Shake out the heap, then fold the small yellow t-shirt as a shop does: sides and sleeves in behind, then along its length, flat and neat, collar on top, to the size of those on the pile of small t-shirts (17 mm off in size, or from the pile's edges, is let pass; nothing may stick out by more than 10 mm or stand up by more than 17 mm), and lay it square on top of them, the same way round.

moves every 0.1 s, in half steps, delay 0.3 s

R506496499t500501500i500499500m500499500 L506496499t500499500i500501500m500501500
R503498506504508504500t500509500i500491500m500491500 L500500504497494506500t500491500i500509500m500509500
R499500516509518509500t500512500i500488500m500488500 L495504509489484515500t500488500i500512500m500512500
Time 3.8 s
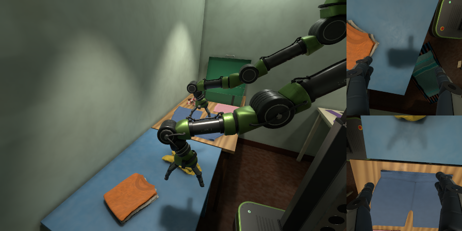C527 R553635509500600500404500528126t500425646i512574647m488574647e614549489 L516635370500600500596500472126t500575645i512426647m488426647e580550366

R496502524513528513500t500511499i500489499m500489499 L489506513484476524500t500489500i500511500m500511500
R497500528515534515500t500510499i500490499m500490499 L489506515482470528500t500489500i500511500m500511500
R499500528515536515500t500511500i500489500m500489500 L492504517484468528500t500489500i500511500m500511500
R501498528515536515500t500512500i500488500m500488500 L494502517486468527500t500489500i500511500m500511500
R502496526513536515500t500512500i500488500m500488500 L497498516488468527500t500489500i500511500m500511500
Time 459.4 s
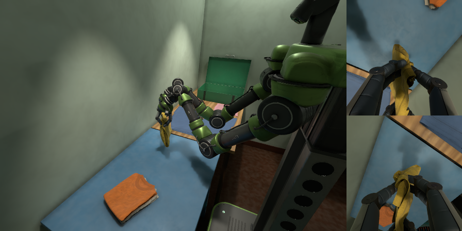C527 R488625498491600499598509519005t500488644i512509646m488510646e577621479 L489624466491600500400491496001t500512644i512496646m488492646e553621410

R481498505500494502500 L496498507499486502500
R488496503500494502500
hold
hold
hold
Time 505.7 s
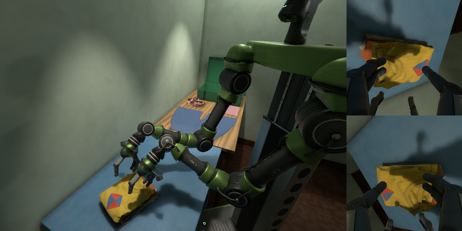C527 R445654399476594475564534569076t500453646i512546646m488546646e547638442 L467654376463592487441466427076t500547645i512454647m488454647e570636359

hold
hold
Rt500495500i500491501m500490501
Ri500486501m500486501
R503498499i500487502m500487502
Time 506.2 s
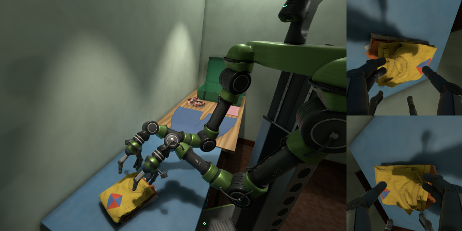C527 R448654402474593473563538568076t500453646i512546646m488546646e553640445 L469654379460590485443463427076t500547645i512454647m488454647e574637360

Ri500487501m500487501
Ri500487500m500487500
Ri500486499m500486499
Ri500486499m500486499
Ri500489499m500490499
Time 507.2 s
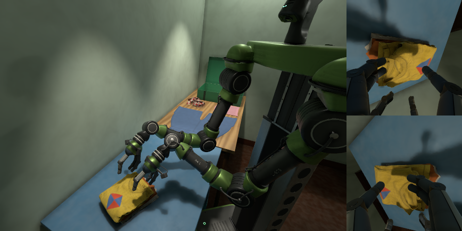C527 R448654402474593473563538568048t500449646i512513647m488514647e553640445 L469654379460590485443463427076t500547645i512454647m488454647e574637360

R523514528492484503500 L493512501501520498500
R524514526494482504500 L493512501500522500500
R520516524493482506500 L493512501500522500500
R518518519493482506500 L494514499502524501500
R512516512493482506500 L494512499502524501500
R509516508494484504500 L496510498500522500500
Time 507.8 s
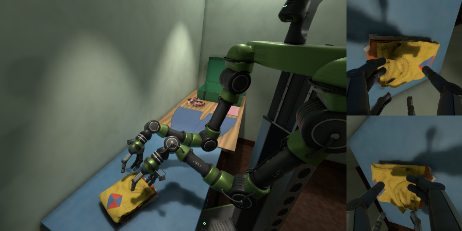C527 R451656405474591467557541571048t500449646i512513647m488514647e556641447 L468656379459591490435463433076t500547645i512454647m488454647e575638358

R505518504494484504500 L497510501500518500500
R504518502495488502500 L497512501500514500500
R501520498495488502500 L497512501502512501500
R501520498497488501500 L499510502500512500500
R501520498497488501500 L500508500500512500500
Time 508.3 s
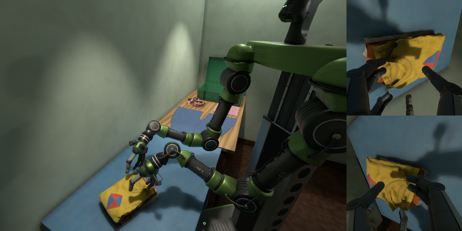C527 R453660408476588460545547576048t500449646i512513647m488514647e558641449 L466659380458591497425463445076t500547645i512454647m488454647e578639355

R501516498497490501500 L500508500500512500500
R500514496 L501508498
R501512494499496502500 L502508501
R499510493 L503508499
R499508493 L503506499
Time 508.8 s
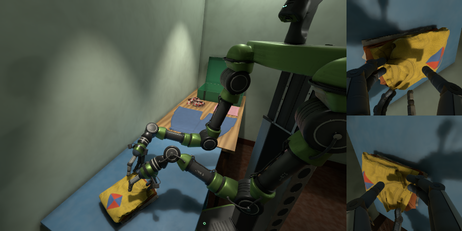C527 R453665408479587455538550578048t500449646i512513647m488514647e557641450 L465662380458591501420464453076t500547645i512454647m488454647e579640354

R497506492 L503506499
R499504493
R499502493
hold
R501500498
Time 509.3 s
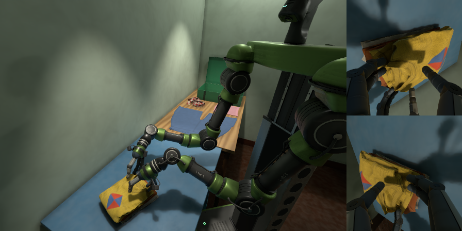C527 R452667407479586454536550578048t500449646i512513647m488514647e556641450 L465664380458591502419464454076t500547645i512454647m488454647e580640354

hold
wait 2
L499500502
L498500505
L496500509
L496498509
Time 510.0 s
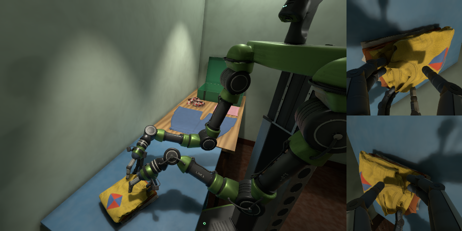C527 R452668406479586454536550578048t500449646i512513647m488513647e556641449 L465664380458591502419464454076t500547645i512454647m488454647e580640354

L498498510
L499498508
L498498510
L496498509
L496498509
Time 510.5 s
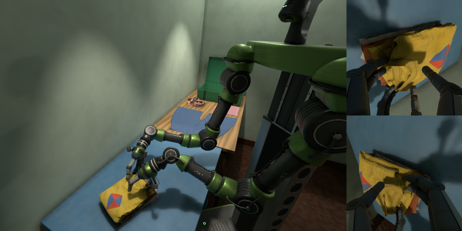C527 R452668406479586454536550578048t500449646i512513647m488513647e556641449 L464664382458591502419464454076t500547645i512454647m488454647e579639354

L497498507
L497498507
L497498507
hold
hold
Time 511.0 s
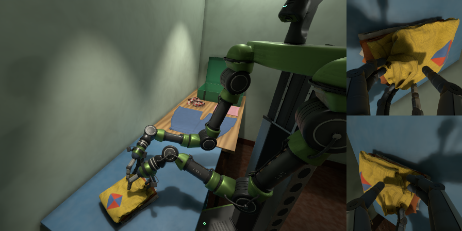C527 R452668406479586454536550578048t500449646i512513647m488513647e556641449 L463664384458591502419464454076t500547645i512454647m488454647e577639356

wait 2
L504492502
L507486503
L511484505
L515488505
L525492507
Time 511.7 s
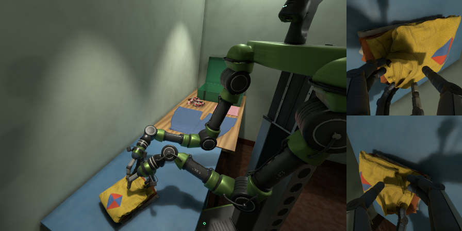C527 R452668406479586454536550578048t500449646i512513647m488513647e556641449 L463664385458591502419464454076t500547645i512454647m488454647e576639356

L536496507
L551498507
L562500508
L568500508
L567502507
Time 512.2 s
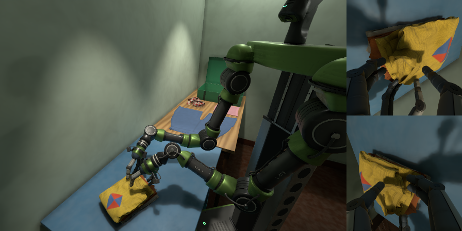C527 R452668406479586454536550578048t500449646i512513647m488513647e556641449 L467661387458591502419464454076t500547645i512454647m488454647e579639356

L556502507
L545506507
L531512505
L518520504
L511528500
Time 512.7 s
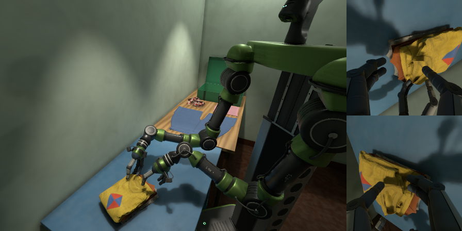C527 R452668406479586454536550578048t500449646i512513647m488513647e556641449 L480662388458591502419463454076t500547645i512454647m488454647e589642352

L506534501
L504532500
L503528499
L502522501
L503518499
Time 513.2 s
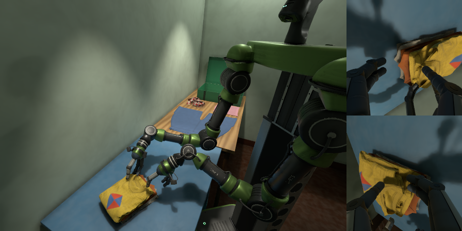C527 R452668406479586454536550578048t500449646i512513647m488513647e556641449 L484667389458591502419464454076t500547645i512454647m488454647e592643351

L501516498
L501512498
L501508498
hold
hold
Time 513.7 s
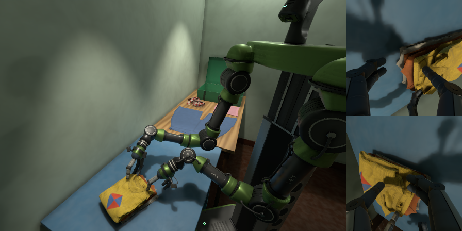C527 R452668406479586454536550578048t500449646i512513647m488513647e556641449 L484672389458591502419464454076t500547645i512454647m488454647e593643350

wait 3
L501500503
L502500505
L501502507
L500500509
L500500509
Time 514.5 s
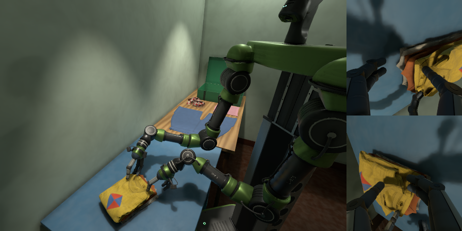C527 R452668406479586454536550578048t500449646i512513647m488513647e556641449 L484673389458591502419464454076t500547645i512454647m488454647e593643350

L500500509
L499500508
L497500507
L495500507
L495500507
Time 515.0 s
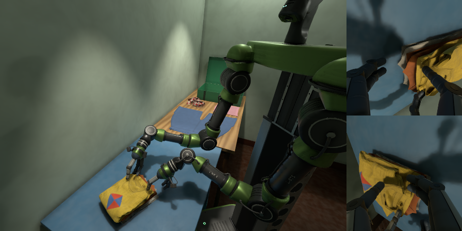C527 R452668406479586454536550578048t500449646i512513647m488513647e556641449 L484674391458591502419464454076t500547645i512454647m488454647e593643351

L497500507
L497500507
L497500507
L495500507
L495500507
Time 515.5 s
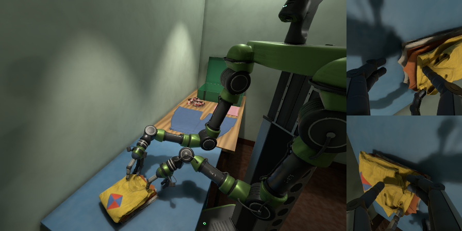C527 R452668406479586454536550578048t500449646i512513647m488513647e556641449 L483674393458591502419464454076t500547645i512454647m488454647e591642352

L495500507
L498500505
hold
hold
hold
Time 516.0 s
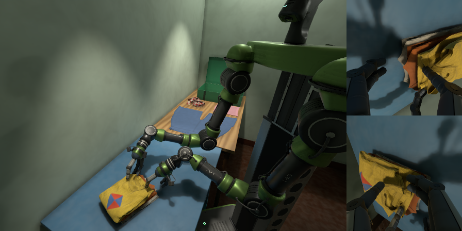C527 R452668406479586454536550578048t500449646i512513647m488513647e556641449 L482674394458591501419464454076t500547645i512454647m488454647e589642353

hold
L504488502
L507478503
L507470505
L504468502
L500464496
L498462490
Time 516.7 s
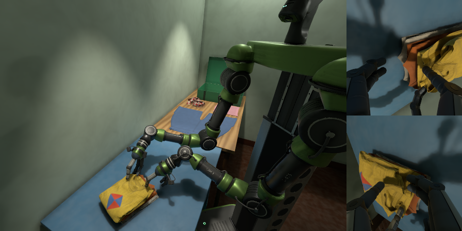C527 R452668406479586454536550578048t500449646i512513647m488513647e556641449 L482673395458591502419464454076t500547645i512454647m488454647e589642353

L496464485
L495468482
L494474480493502501500
L494480480488504503500
L494486478481504505500
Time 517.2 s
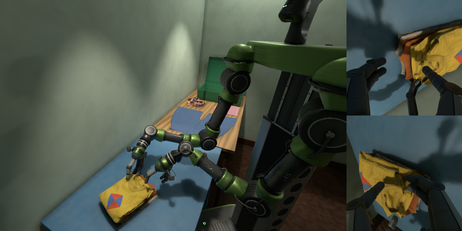C527 R452668406479586454536550578048t500449646i512513647m488513647e556641449 L481665394458591502419464454076t500547645i512454647m488454647e588642354

L493490477481504505500
L493492475479504504500
L492492473481504505500
L495494472481506505500
L495496472481506505500
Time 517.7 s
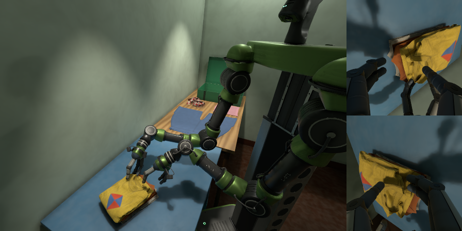C527 R452668406479586454536550578048t500449646i512513647m488513647e556641449 L480661390456590494419458459076t500547645i512454647m488454647e588642354

L497496481
L499498488
hold
hold
hold
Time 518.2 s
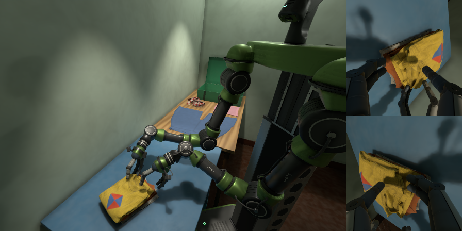C527 R452668406479586454536550578048t500449646i512513647m488513647e556641449 L478660384453587483419451469076t500547645i512454647m488454647e588642353

hold
Lt500505500i500508500m500510500
Li500516500m500515500
Li500514501m500514501
Li500513501m500513501
Li500512500m500512500
Li500513500m500513500
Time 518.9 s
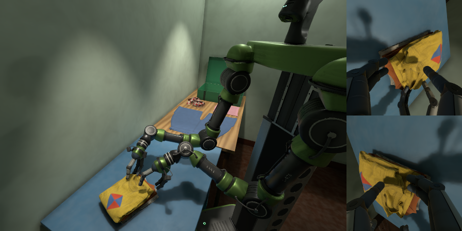C527 R452668406479586454536550578048t500449646i512513647m488513647e556641449 L478660383453587483419450469074t500550645i512458647m488459647e588642353

Li500514499m500514499
hold
hold
hold
hold
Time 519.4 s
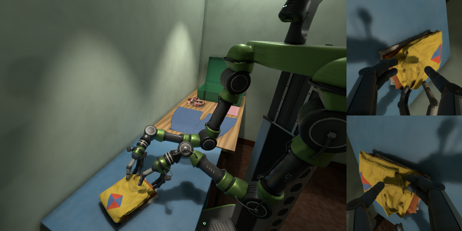C527 R452668406479586454536550578048t500449646i512513647m488513647e556641449 L478660383453587483419450469054t500552645i512481648m488481648e588642353

Li500501500
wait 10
L503506499
L501512498
L501516498
L499516497497498501500
L499516497
L498514499
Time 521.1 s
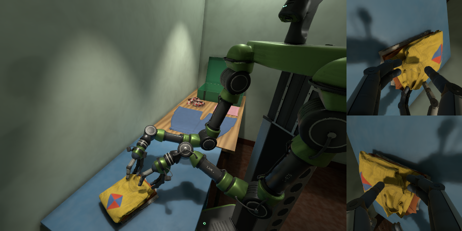C527 R452668406479586454536550578048t500449646i512513647m488513647e556641449 L478661383453587483419450469048t500552645i512487647m488487647e589642353

L498512499
L497512497
L495512496
L493512495
L493510495
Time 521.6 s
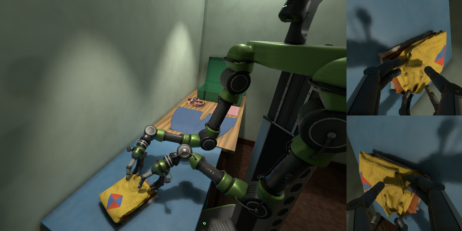C527 R452668406479586454536550578047t500449646i512513647m488513647e556641449 L477664383453586481419450469048t500552645i512487647m488487647e588642353

L493510495
L495506496
hold
hold
hold
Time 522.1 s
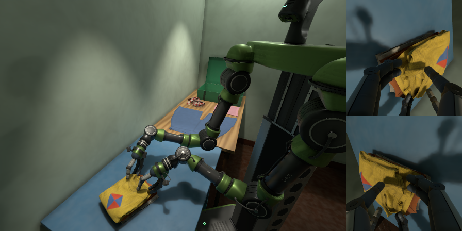C527 R452668406479586454536550578047t500449646i512513647m488513647e556641449 L475667382453586481419450469048t500552645i512487647m488487647e588642353

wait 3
Lt500490500
Lt500476501
Lt500479501
Lt500481501
Lt500482499
Lt500485499
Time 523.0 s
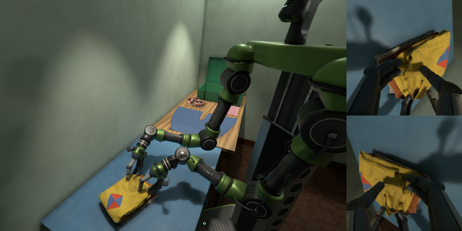C527 R452668406479586454536550578047t500449646i512513647m488513647e556641449 L475668382453586481419450469033t500537646i512487647m488487647e588642353

hold
hold
hold
hold
hold
